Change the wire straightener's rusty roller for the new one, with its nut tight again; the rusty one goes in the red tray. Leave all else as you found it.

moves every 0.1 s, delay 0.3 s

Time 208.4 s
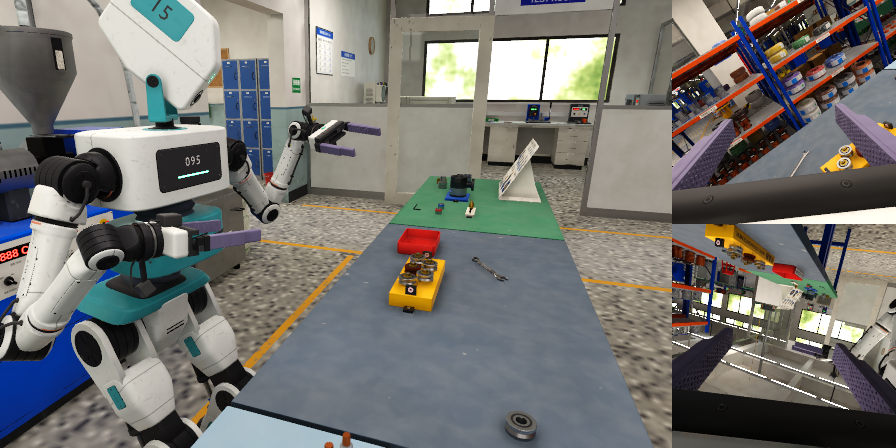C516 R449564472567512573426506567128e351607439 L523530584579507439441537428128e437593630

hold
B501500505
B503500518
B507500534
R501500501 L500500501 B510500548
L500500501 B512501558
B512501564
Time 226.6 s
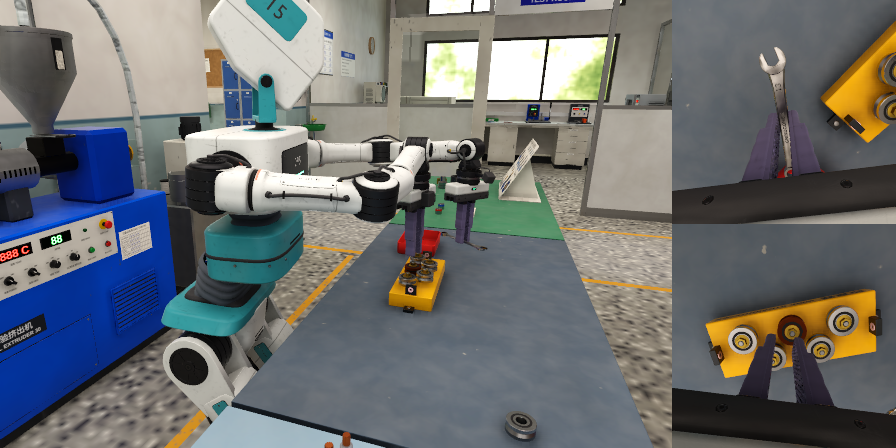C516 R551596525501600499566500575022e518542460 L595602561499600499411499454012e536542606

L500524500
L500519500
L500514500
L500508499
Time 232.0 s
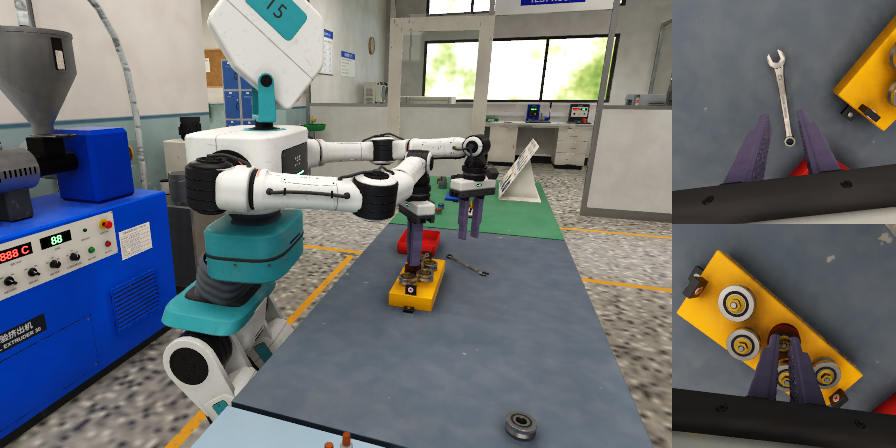C516 R551604526500600500468500595012e518543459 L597598562500600500409500458034e537539606

R501500500500446501500
R501500500500446500500
R501500500500446500500e500503501
R501500500500446500500
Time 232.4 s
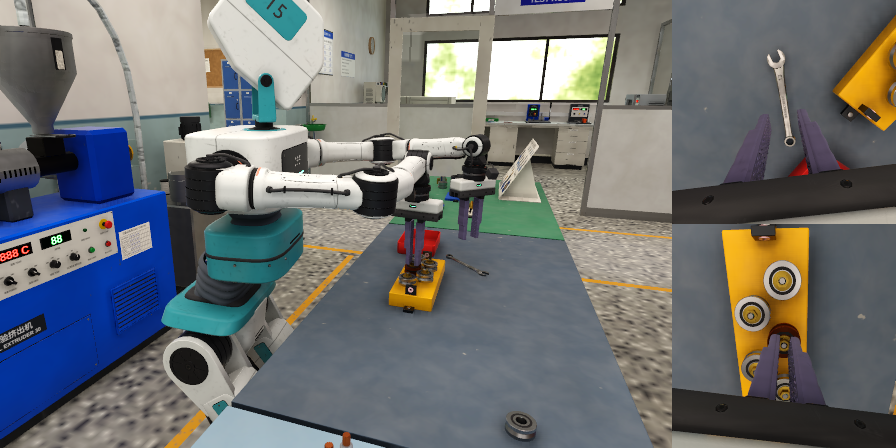C516 R551604526500600500408500540012e518541459 L597598562500600500409500458034e537539606

R501500500500446500500
R501500500500446500500
R501500500500447500500
R501500500500447500500
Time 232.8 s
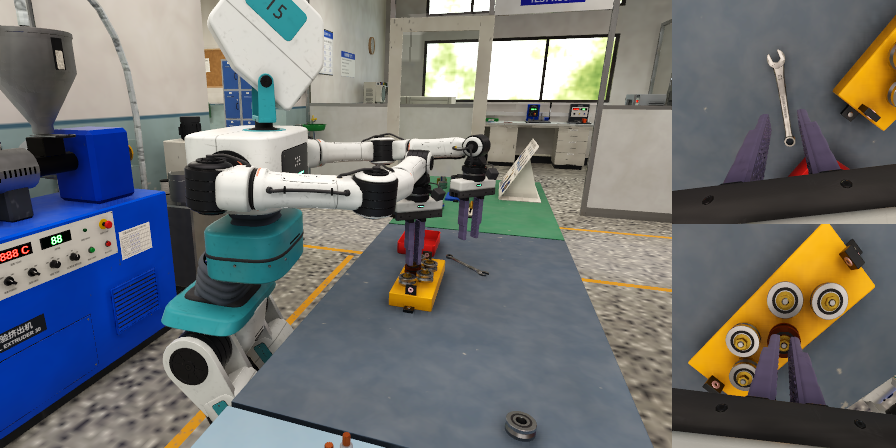C516 R551604526500600500409500459012e518542459 L597598562500600500409500458034e537539606

R501500500500446500500
R501500500500446500500
R501500500500446500500
R501500500500447500500
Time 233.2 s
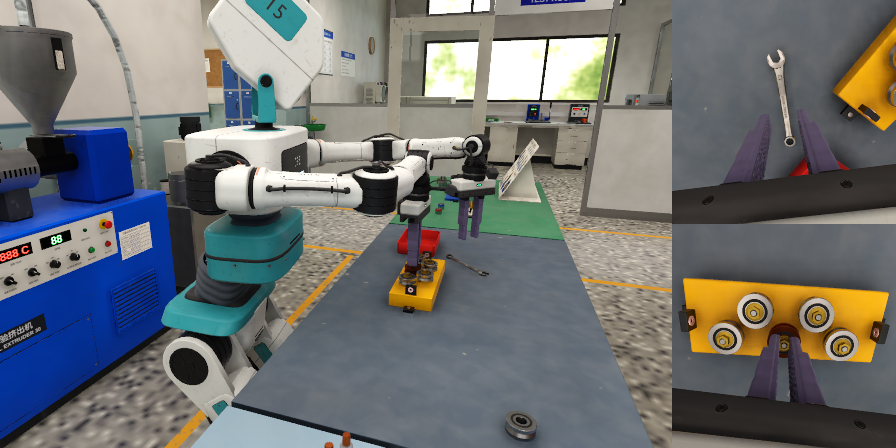C516 R551604526500600500468500405012e518540459 L597598562500600500409500458034e537539606

R501500500500453500500
R501500500500462500510
R501500501500478500507
hold
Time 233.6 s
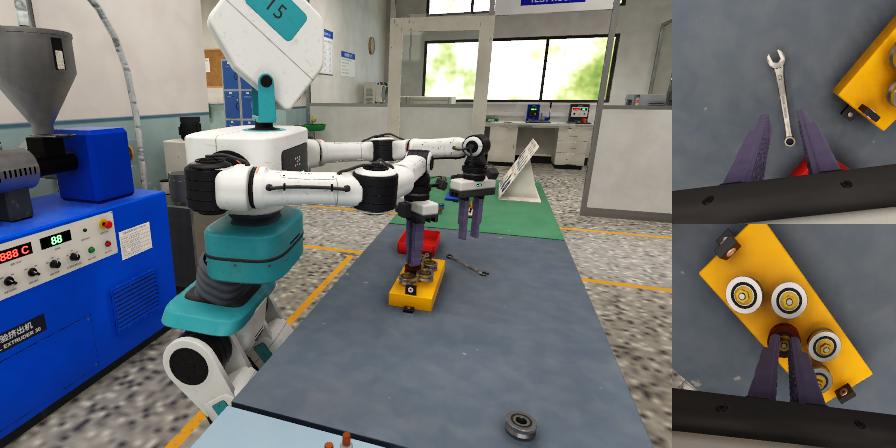C516 R551604526500600500548500413012e518539459 L597598562500600500409500458034e537539606

hold
R500500500500503500500
R499500500500516500500
R500500500500532500500
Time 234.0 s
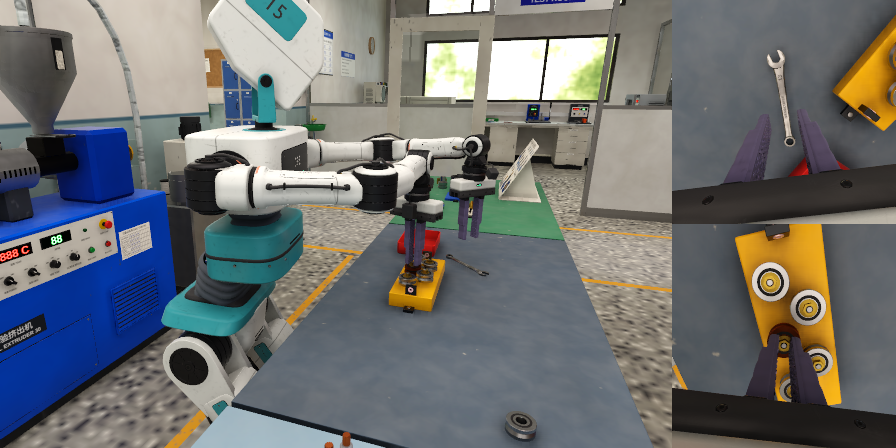C516 R551604526500600500577500436019e518539459 L597598562500600500409500458034e537539606

R500500500500544500500
R500500500500552500500
R500500500500554500500e500505501
R500500500500554500500
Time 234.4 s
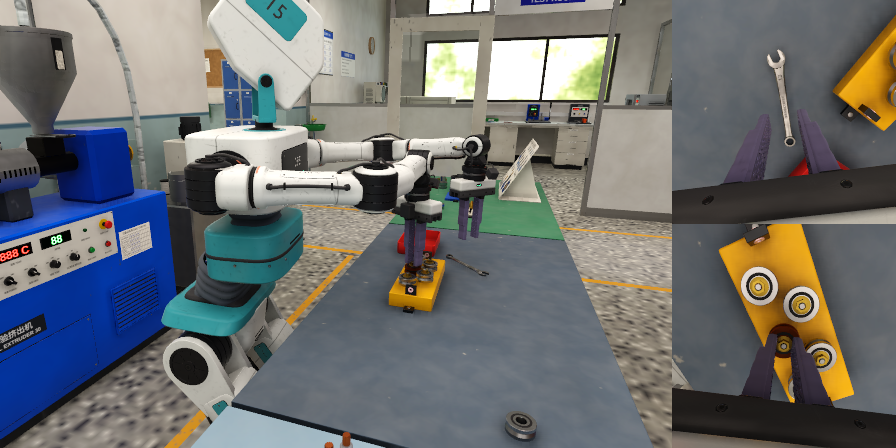C516 R551604526500600500558500418019e518539459 L597598562500600500409500458034e537539606

R500500500500555500500
R500500500500555500500
R500500500500555500500
R500500500500555500500
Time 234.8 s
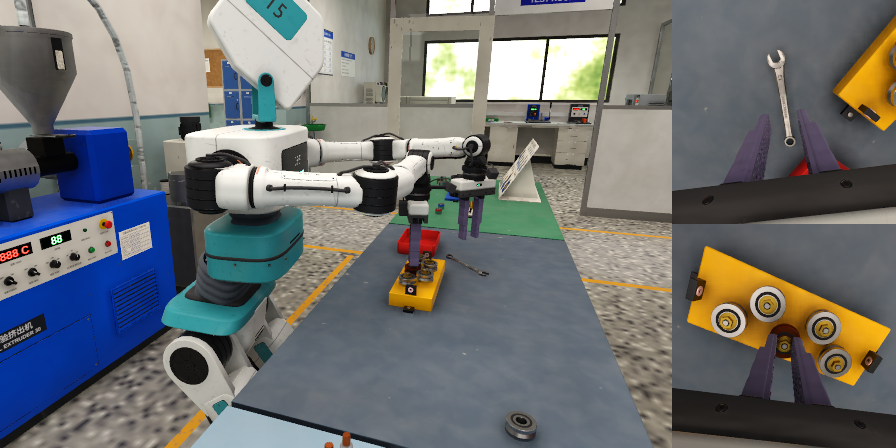C516 R551604526500600500481500402019e518540459 L597598562500600500409500458034e537539606

R500500500500554500500
R500500500500554500500
R500500500500555500500
R500500500500555500500
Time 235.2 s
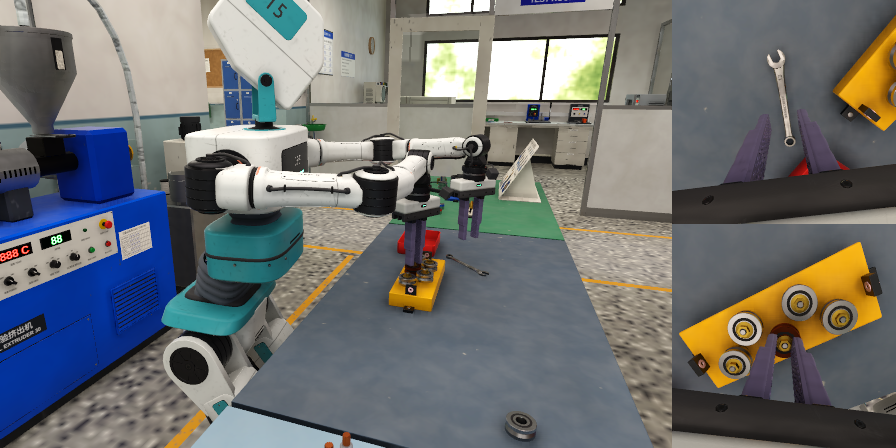C516 R551604526500600500413500450019e518541459 L597598562500600500409500458034e537539606

R500500500500555499500
R500500500500555499500
R500500500500554500500e500504501
R500500500500554501500
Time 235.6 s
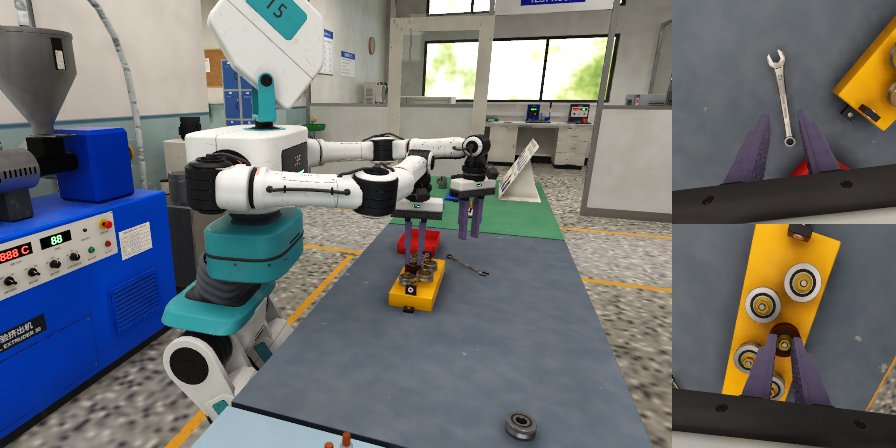C516 R551604526500600500409500541019e518541459 L597598562500600500409500458034e537539606

R500500500500555500500
R500500500500555500500
R500500500500554500500
R500500499499554500500
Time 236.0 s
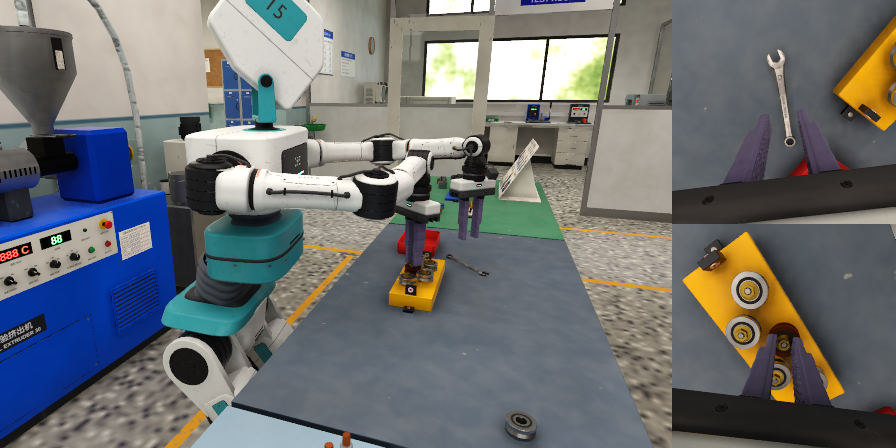C516 R551604526500600500460500592019e518543459 L597598562500600500409500458034e537539606

R499500500499555500500e499506501
R500500501500554500500
R500500500500547500500
R500500499500538500481
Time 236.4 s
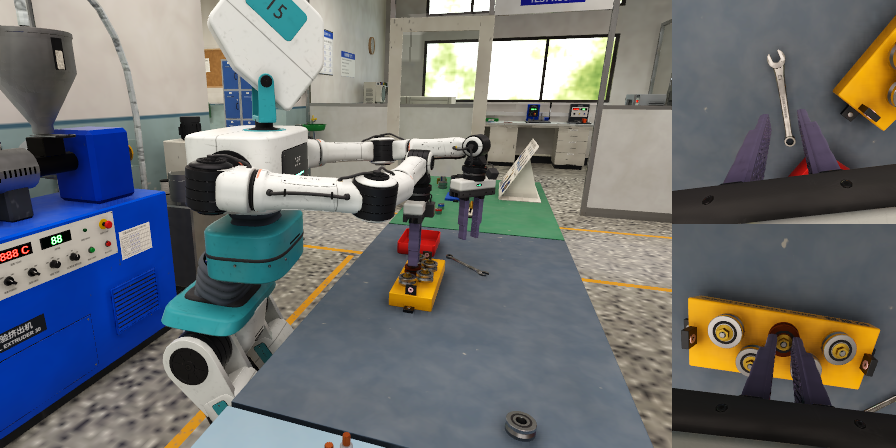C516 R551604526500600500542500591019e518543459 L597598562500600500409500458034e537539606

R500500500500522500500
R500500500500508500500
hold
hold
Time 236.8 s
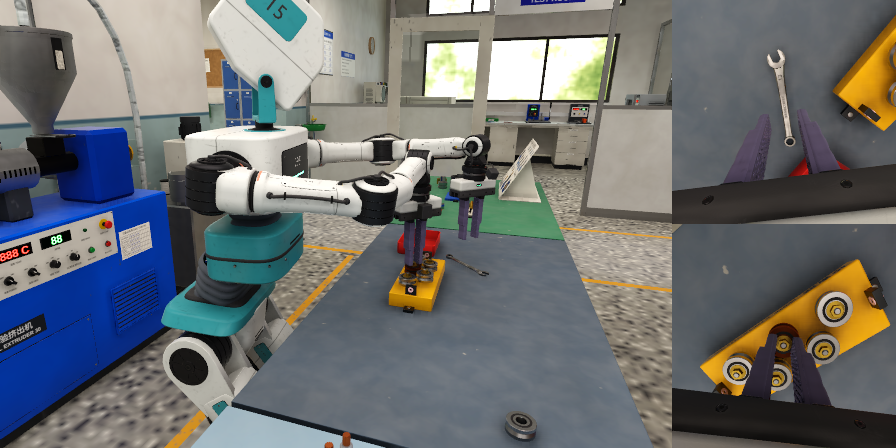C516 R551604526500600500593500537019e517546460 L597598562500600500409500458034e537539606

hold
hold
hold
R501500500500483500500
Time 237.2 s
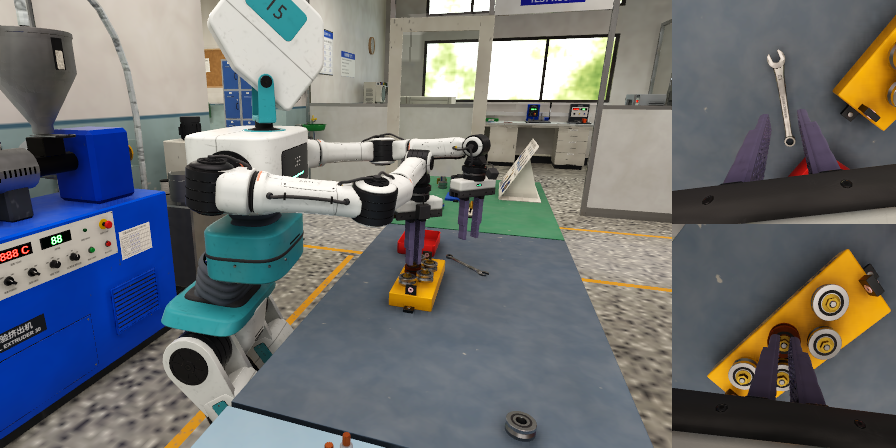C516 R551604526500600500594500534012e517546460 L597598562500600500409500458034e537539606

R501500500500466500500
R501500500500455500500
R501500500500448500500
R501500500500445500500
R501500500500445500500
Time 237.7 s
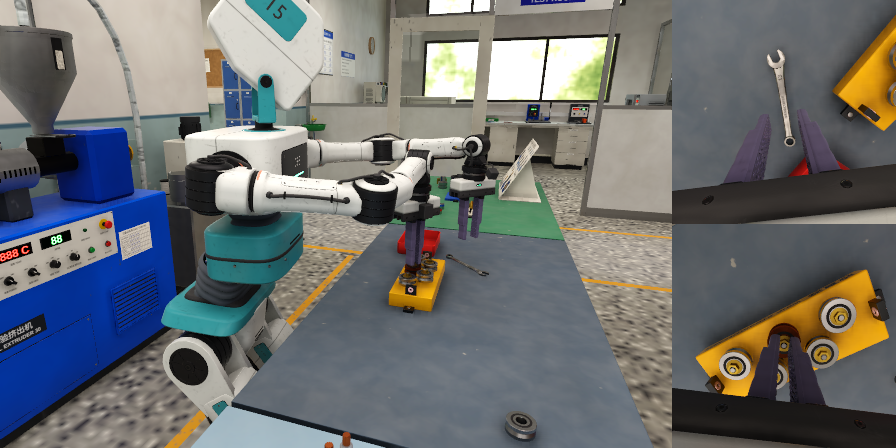C516 R551604526500600500571500571012e517545460 L597598562500600500409500458034e537539606

R501500500500445500500
R501500500500445500500
R501500500501445500500
R501500500501445500500
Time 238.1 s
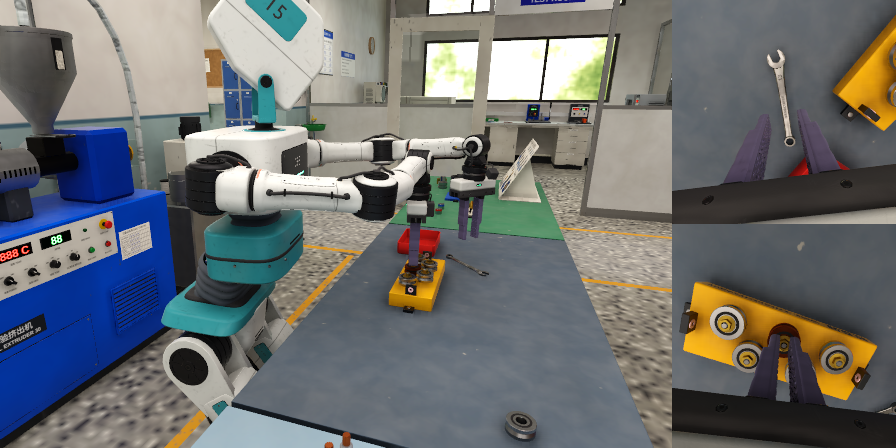C516 R551604526500600500505500600012e518543459 L597598562500600500409500458034e537539606

R501500500500445500500
R501500500500445500500
R501500500500445500500
R501500500500445500500
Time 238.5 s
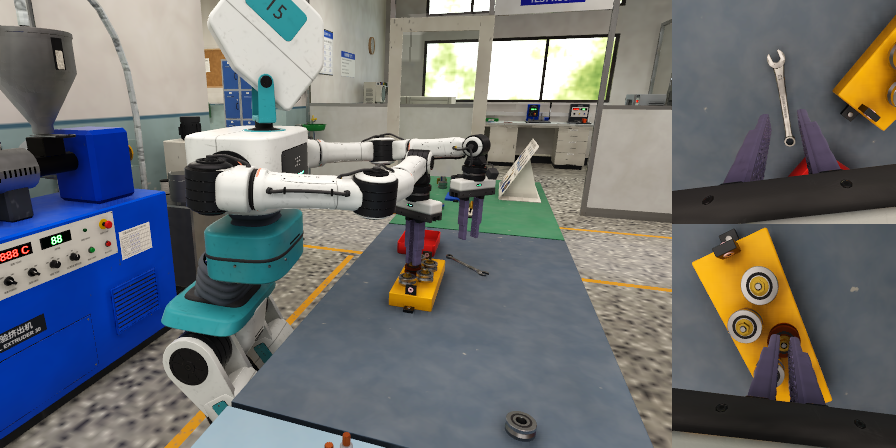C516 R551604526500600500422500562012e518541459 L597598562500600500409500458034e537539606

R501500500501445500500
R501500500501444500500
R501500500500444500500
R501500500500445500500e500503502
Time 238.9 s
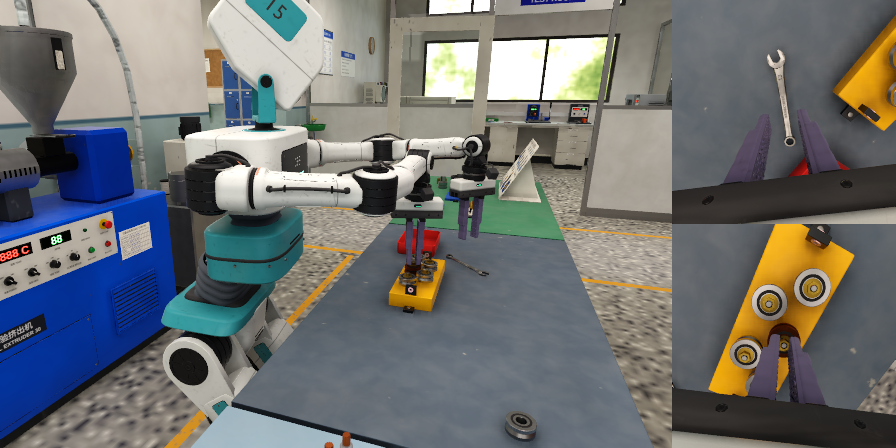C516 R551604526500600500400500493012e518541459 L597598562500600500409500458034e537539606

R501500500500445500500
R501500500500445500500
R501500500500445500500
R501500500500445500500
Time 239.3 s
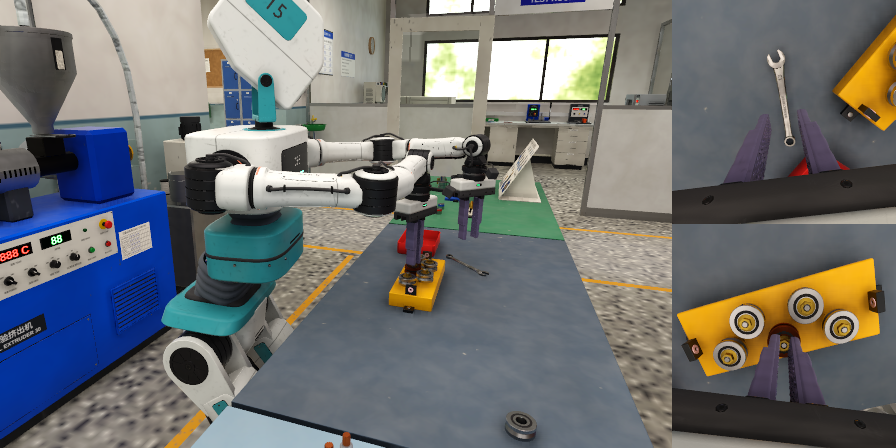C516 R551604526500600500439500421012e518541459 L597598562500600500409500458034e537539606

R501500500500445500500
R501500500500446500500
R501500500500452500500
R501500500501461500510
